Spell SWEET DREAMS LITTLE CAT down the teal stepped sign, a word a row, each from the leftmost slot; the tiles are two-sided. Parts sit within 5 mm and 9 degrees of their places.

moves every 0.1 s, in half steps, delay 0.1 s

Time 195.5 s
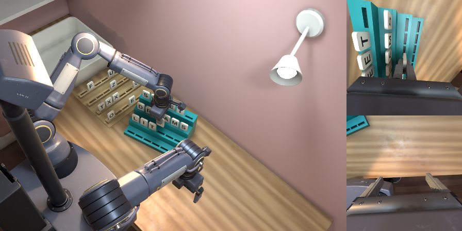C553 R526767373500600500575500434110e476677321 L507803464499600500453500412007e440709477

L498544499
L497520501
hold
hold
hold
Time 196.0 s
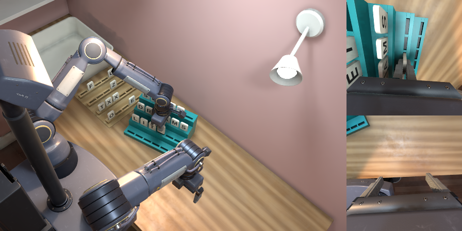C553 R526767373500600500575500434110e476677321 L508811464500600500454500411007e442712478

L498500499
L498504499
L498508499
L498510499
L498510499
L498510499
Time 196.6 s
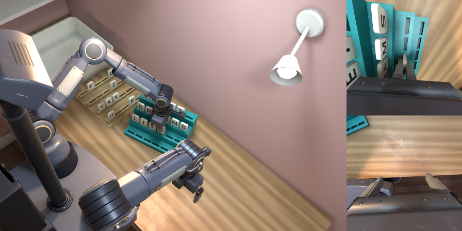C553 R526767373500600500575500434110e476677321 L508813464500600500454500411007e443713478

L498510499
L498510499
L498508499
L498506499501500498514
hold
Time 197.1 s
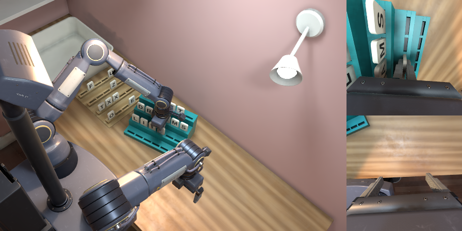C553 R526767373500600500575500434110e476677321 L508815464500600500454500411007e443714478

hold
hold
hold
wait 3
L497482501
L497460501
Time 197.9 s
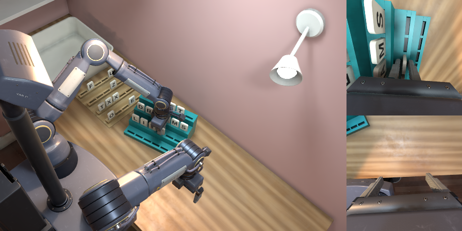C553 R526767373500600500575500434110e476677321 L508815464500600500454500411021e443714478

L495430503e475472500
L488414504
L466422525
L442440548499496502500
L417462571499482502500
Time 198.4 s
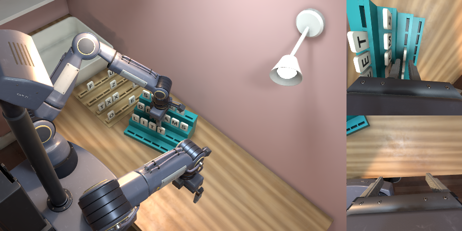C553 R526767372500600500575500434110e476677321 L503798467500600501454501411021e432704479

L404474586500470500500
L402484592500458500500
L403490596500448500500e416478512
L408498600500444500500
L413506602500444500500
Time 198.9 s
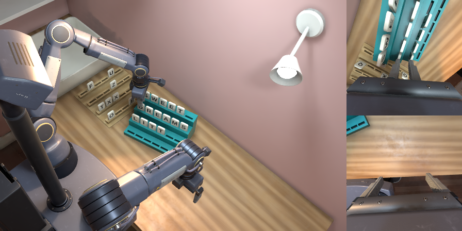C553 R526767373500600500575500434110e476677321 L480793490500600500486500401021e409697482

L418512606500444500500
L422518609500444500500
L424524609500444500500
L430530609500446500500
L433538613500446500500e484540535
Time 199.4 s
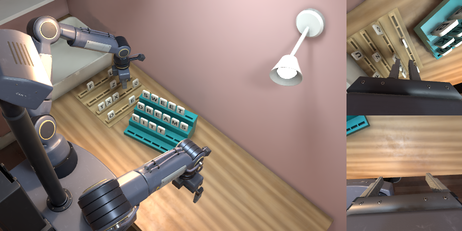C553 R526767373500600500575500434110e476677321 L459798517500600500535500406021e400699486

L439544613500446500500e491550539
L444548612502454501500e499558542
L449550609502462501500e504566544
L456550599502474501500e505572542
L467546586500486500500
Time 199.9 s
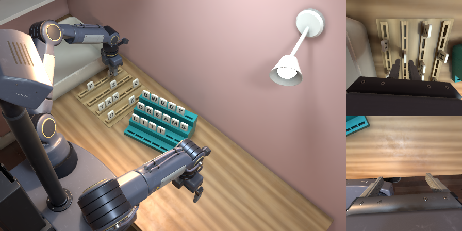C553 R526767373500600500575500434110e476677321 L444810546500600499570500429021e399715496

L478534560
L488518536
L495506515
L499500504
L501498498502500501500
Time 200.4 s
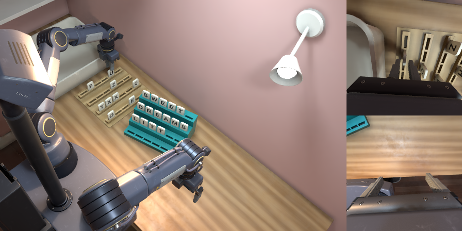C553 R526767373500600500575500434110e476677321 L440816558500600499572499431021e400724500

hold
L501498498
hold
hold
L501498498
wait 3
L501510498
L499522496
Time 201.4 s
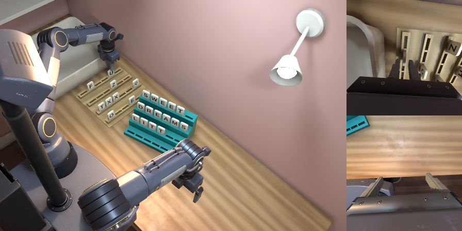C553 R526767373500600500575500434110e476677321 L440817558500600500573500431021e400724500

L499530497
L499530497
L499524497
L498514499500500500479
L500504500
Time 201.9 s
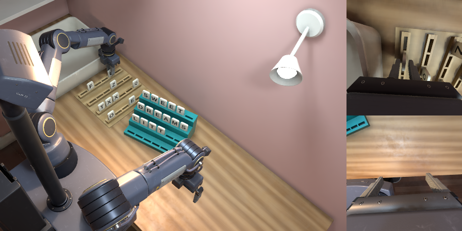C553 R526767373500600500575500434110e476677321 L440824558500600500573500431021e401727501

hold
hold
hold
L499498497
L499496497
L499482497
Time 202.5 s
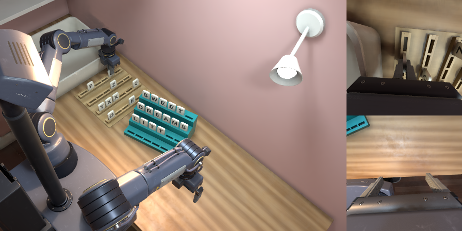C553 R526767373500600500575500434110e476677321 L440824558500600500573500431006e401728501

L499464496
L503442486
L504426468
L512430432500494500500
L518448401500486500500
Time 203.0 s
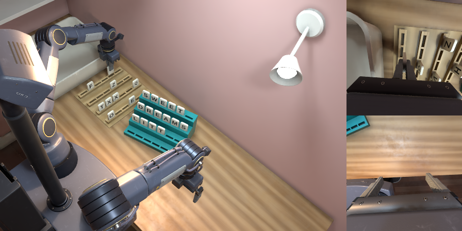C553 R526767373500600500575500434110e476677321 L442811551500600500573500432006e399715496

L529460381500472500500
L535464375498458499500
L541466377498444499500e511436449
L547468379498436499500
L551472384500432500500
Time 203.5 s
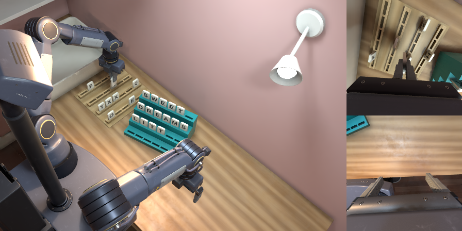C553 R526767373500600500575500434110e476677321 L451801521500600500594500466006e401696483

L559474385500430500500
L566476389498430499500
L571478393498430499500
L576480399500428500500
L583484401500428500500
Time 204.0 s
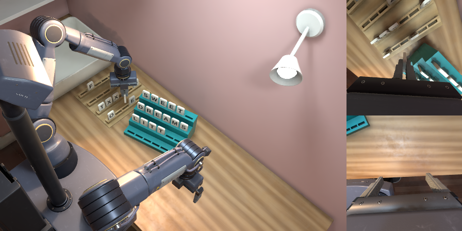C553 R526767373500600500575500434110e476677321 L469796493500600500596500527006e413688470

L590486406498428499500e567496463
L595490411498430499500e571502463
L599492417500432500500e580508457
L604494421500434500500e583514452
L606496428501448498500e583524454
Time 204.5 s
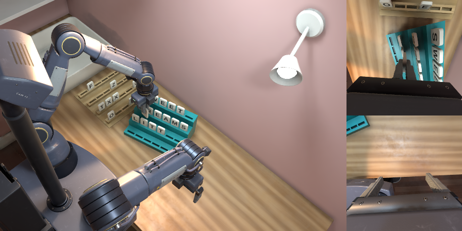C553 R526767373500600500575500434110e476677321 L494793471499600500563501577006e432688459

L609502433501460498500e584534456
L596512446501476498500
L578526461
L547550478
L520568492
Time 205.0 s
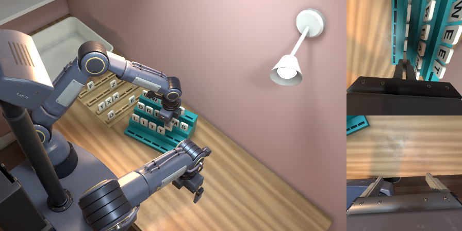C553 R526767372500600500575500434110e476677321 L517799459500600500547500588006e451698451

L503562499
L497542501
L497518501
hold
hold
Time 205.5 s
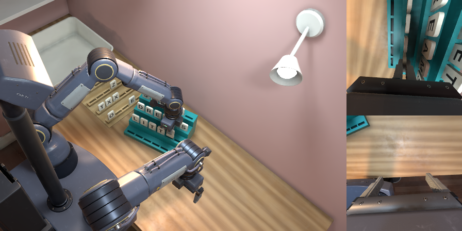C553 R526767372500600500575500434110e476677321 L518809459500600500547500588006e455703452

hold
hold
hold
L496498501
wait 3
L498500499500498500500
L496502499
L496506501
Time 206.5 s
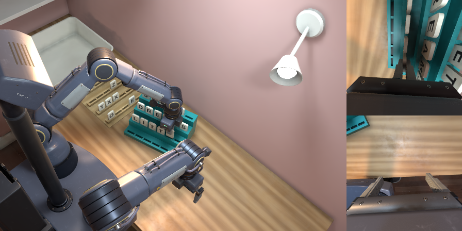C553 R526767372500600500575500434110e476677321 L517809459500600500546500589006e455703452

L496510501
L497512501
L498512499
L498510499
L498510499
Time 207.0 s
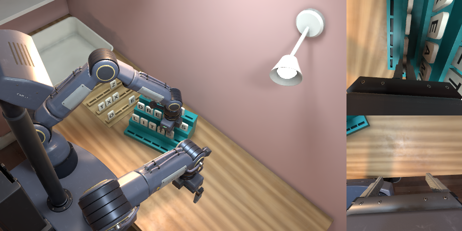C553 R526767373500600500575500434110e476677321 L517812459500600500546500589006e456705452

L497508501
L497506501
L497502501500500500514
L496500499
hold
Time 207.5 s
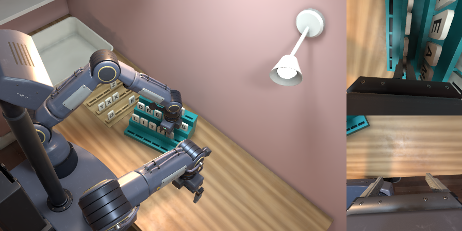C553 R526767373500600500575500434110e476677321 L517814459500600500546500589006e457705452

hold
hold
hold
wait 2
L495484503
L485466506
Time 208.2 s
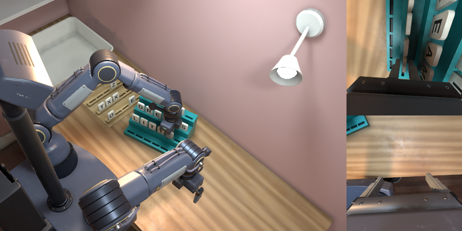C553 R526767373500600500575500434110e476677321 L517813459500600500546500589020e456705452

L463442517500506500500
L439428530500518500500e432446526
L424426544500542500500
L415430552500566500500
L417440559500582500500
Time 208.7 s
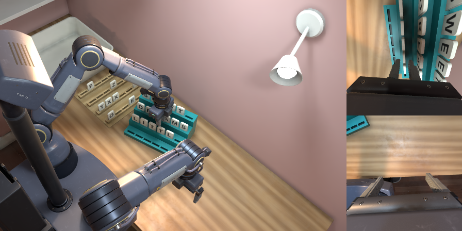C553 R526767373500600500575500434110e476677321 L502797467500600500569500573020e439692458

L420448564500592500500
L424460571499598502500
L431470574499596502500
L436478580500598500500
L440486585500600500500
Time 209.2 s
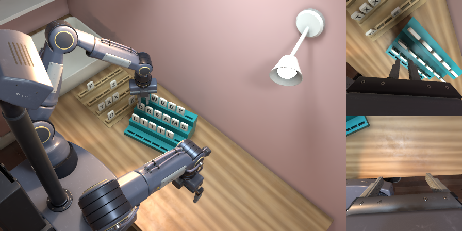C553 R526767373500600500575500434110e476677321 L484787486501600500600499497020e418688469

L445498589500598500500e450522549
L451510596502594501500
L458526596502570501500
L467542588500546500500
L479568565500524500500
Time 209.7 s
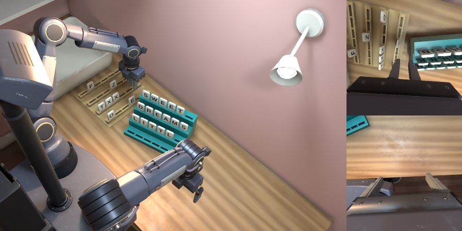C553 R526767373500600500575500434110e476677321 L472791509500600500575499434020e409696481

L489590532
L494600511
L498594499
L498568499
L501542498
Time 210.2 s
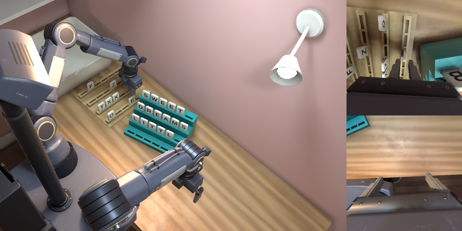C553 R526767373500600500575500434110e476677321 L471814514500600500572500431020e415706488

L498518499
hold
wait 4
L501498498
hold
L501500498
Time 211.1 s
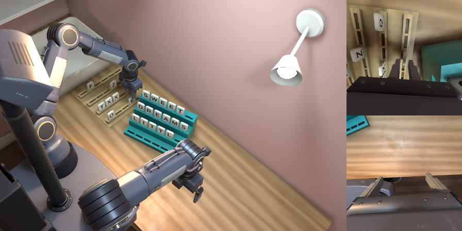C553 R526767373500600500575500434110e476677321 L471816514500600500573500431020e415708489

hold
hold
hold
L498504499
L498512499
L498520499e503516509
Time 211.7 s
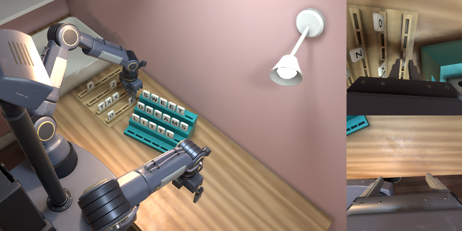C553 R526767373500600500575500434110e476677321 L471817514500600500573500431020e416708489

L498520499e503516509
L498514499e504512508
L498508499500500500479
hold
hold
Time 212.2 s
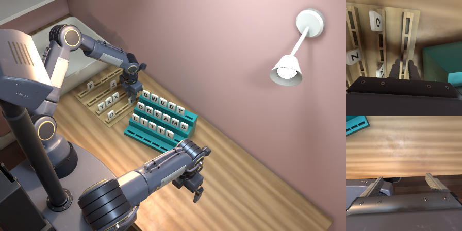C553 R526767373500600500575500434110e476677321 L471821514500600500573500431020e416711491

hold
hold
hold
L501496498
L501484498
L500462500
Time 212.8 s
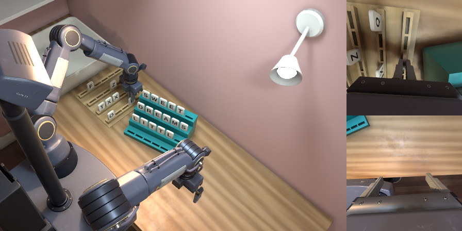C553 R526767373500600500575500434110e476677321 L471821514500600500573500431006e416710491

L498426499
L499398497
L500384487
L501392473
L506408439499506502500
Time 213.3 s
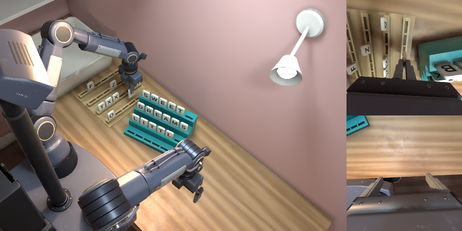C553 R526767373500600500575500434110e476677321 L471799512501600500573500431006e410698483

L511430404499516502500
L521446385500536500500e489464463
L532454380500552500500e497476472
L545462382500564500500
L557472386500572500500
